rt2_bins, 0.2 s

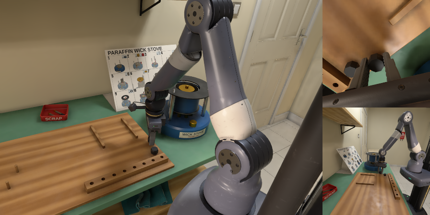R 425 -76 39, 0 0 -100, 74 -67 0, 28. Base. Camera -44 524 650, 51 -69 -51, -77 -64 10

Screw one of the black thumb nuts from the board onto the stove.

0 129 127 158 128 128 128 208 128 128 128
